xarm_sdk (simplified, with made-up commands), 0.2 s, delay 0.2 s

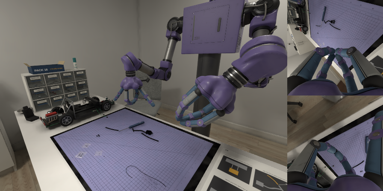R 522 -286 80, -3 0 -100, 97 23 -3, 1, tips 0 -10 163, 141 0 162, 0 11 163, -141 0 162. L 680 119 171, 21 -64 -74, -83 28 -47, 8, tips 0 14 179, 13 0 179, 0 -14 178, -13 0 179. Camera 1080 288 390, -72 -62 -31, -65 76 -3
right.set_servo_cartesian([521.8, -286.4, 79.6, -178.5, -0.5, 103.3])
right.set_gripper_position(6)
right.move_thumb(0.0, -9.9, 162.6)
right.move_index(141.0, 0.0, 162.1)
right.move_middle(0.4, 11.1, 162.5)
right.move_ring(-140.8, 0.0, 162.2)
left.set_servo_cartesian([680.0, 119.2, 171.2, -147.4, -28.2, -125.6])
left.set_gripper_position(35)
left.move_thumb(0.0, 13.9, 178.8)
left.move_index(13.4, 0.2, 178.8)
left.move_middle(0.0, -13.8, 178.5)
left.move_ring(-13.3, 0.2, 178.8)

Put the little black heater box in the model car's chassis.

right.set_servo_cartesian([538.4, -322.0, 123.6, -179.9, -0.2, 118.7])
right.set_gripper_position(1)
right.move_thumb(0.0, -7.9, 161.1)
right.move_index(141.2, 0.0, 162.1)
right.move_middle(0.4, 9.1, 161.2)
right.move_ring(-141.1, 0.0, 162.1)
left.set_servo_cartesian([679.9, 119.0, 171.3, -147.5, -28.2, -125.5])
left.move_thumb(0.0, 13.9, 179.4)
left.move_index(13.3, 0.3, 178.9)
left.move_middle(0.0, -14.0, 178.6)
left.move_ring(-13.3, 0.3, 178.9)
